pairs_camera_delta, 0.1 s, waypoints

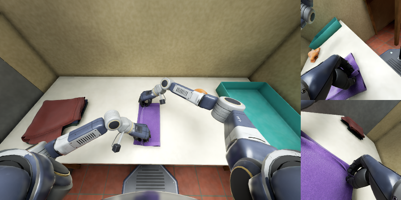R -39 38 726, -13 61 78, -99 -9 -9, 9, tips 15 35 124, 21 60 125, 4 59 126, -13 57 122, -27 61 109. L -44 227 578, 0 62 78, -100 -2 1, 11, tips 15 -33 124, 21 -59 125, 4 -58 126, -13 -58 122, -28 -59 109. Base. Head 0 52. Camera 619, 0 -62 -79

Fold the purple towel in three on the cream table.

R: position x=+2 y=+0 z=+0 rotation rx=+0.0 ry=-0.1 rz=+0.0 grip=-9 thumb thumb_x=+0 thumb_y=+3 thumb_z=+0 index index_x=+0 index_y=-5 index_z=+0 middle middle_x=+0 middle_y=-5 middle_z=+0 ring ring_x=+0 ring_y=-6 ring_z=+0 little little_x=+0 little_y=-4 little_z=+0 | L: position x=+2 y=+0 z=+0 rotation rx=+0.0 ry=-0.1 rz=+0.0 grip=-8 thumb thumb_x=+0 thumb_y=-3 thumb_z=+0 index index_x=+0 index_y=+5 index_z=+0 middle middle_x=+0 middle_y=+6 middle_z=-1 ring ring_x=+0 ring_y=+5 ring_z=+0 little little_x=+0 little_y=+5 little_z=+0 | base forward=+0 left=+0 turn_left=+0.0 | head pan=-0.2 tilt=+0.0
